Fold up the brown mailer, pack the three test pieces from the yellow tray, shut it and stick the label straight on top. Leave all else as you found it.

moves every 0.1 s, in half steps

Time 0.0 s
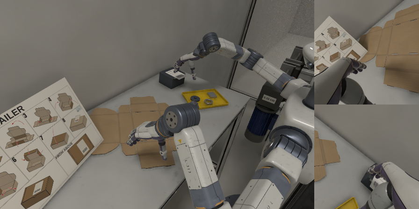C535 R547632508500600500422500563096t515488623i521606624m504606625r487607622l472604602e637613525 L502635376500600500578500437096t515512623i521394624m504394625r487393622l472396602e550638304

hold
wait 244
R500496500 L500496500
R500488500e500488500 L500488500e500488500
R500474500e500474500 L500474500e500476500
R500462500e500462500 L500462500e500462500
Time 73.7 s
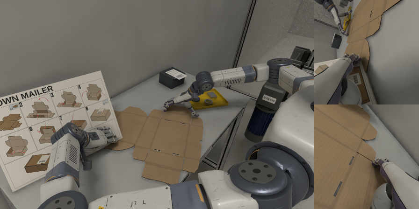C535 R542668466512599495408512538096t515464606i521629607m504632607r487631605l470624584e639599462 L450667401475591533422501438096t515536606i521371607m505369608r494369604l469375584e464604298

Lr475521511
hold
Ri501501500m504468510 Lr476521510
hold
Rm504468509
Lr475521510
Ri499500500
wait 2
Lm488501499
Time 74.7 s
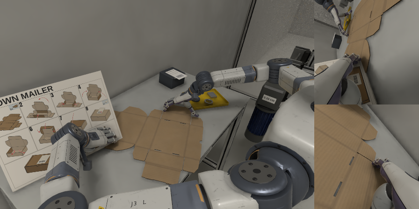C535 R542668466511599495408512538096t515464606i521630607m504632607r487631605l470624584e639599462 L450667401475591534421501438096t515536606i521371607m504370608r494369604l469375584e464605298

Ri500499500
hold
Lm495500500
Lm499500500
Lm501500500r474521510
hold
R508518491495498494500 Lm499500500
Lm499500500
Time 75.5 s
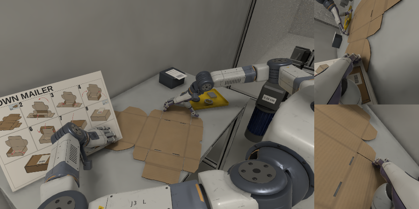C535 R542668466511599495408512538096t515464606i521629607m504632608r487631605l470624584e639599462 L449666401475591533422502437096t515536606i521371607m508370608r497369603l469375584e464604298

hold
Lr472522510
hold
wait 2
R512518489 L475508514
R514518485495500494500
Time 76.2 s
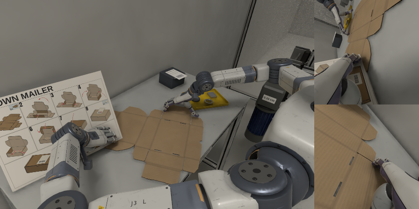C535 R542668466511599495408512538096t515464606i521629607m504632608r487631605l470624584e639599462 L449666401475591533422502437096t515536606i521370607m509370608r498369603l469375584e464604298

R515518484 L474508515
R516518481497500492500
R516518481497500492500 L472508516m498500500
R516518481495500494500 L470508517
R515518484495500494500i500501500 L469508519
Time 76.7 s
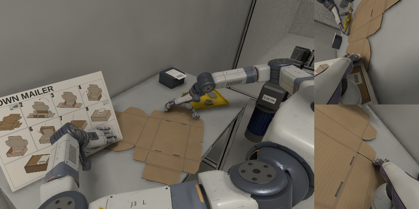C535 R543668464511599495409512540096t515464606i521630607m504634607r487631605l470624584e640599462 L449667401476591534421502439096t515536606i521370607m509369608r498369603l469375583e465605298

R515518484495500494500 Lr472522511
R514518485i500500501 L470506520r472523512
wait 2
Ri500498501m505466510
Lm495500501
Lr473524512l500501501
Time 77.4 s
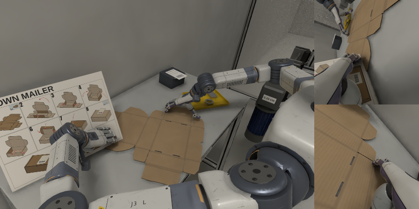C535 R543668463511599495410512541096t515464606i521630607m504635607r487631605l470624584e641599462 L449667401476591535420502439096t515536606i521370607m509369608r498369603l469375583e465605298

Lm497500501
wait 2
R514518485495498494500i499498501 L468508521r473524513
R515518484495500494500 Lt499500500
R516520481 L467508523
R516520481495500494500i500498501 Lm497501500r473525513l500501501
